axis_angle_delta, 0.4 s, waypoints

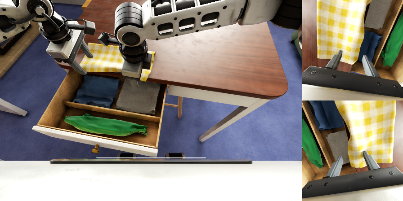R 403 48 809, 19 4 -98, 97 -17 18, 60. L 445 228 824, 12 -9 -99, -98 18 -13, 60. Base. Head 0 62. Camera 104 0 1185, 47 0 -88, 0 -100 0

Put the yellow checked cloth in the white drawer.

right position: -0.1 0.0 -0.4; rotation: -0.14 -0.99 -0.01 3.5
left position: -1.1 0.1 -1.0; rotation: -0.18 -0.98 0.07 4.9
base: 0.0 0.0 0.0
head: 0.0 -0.1
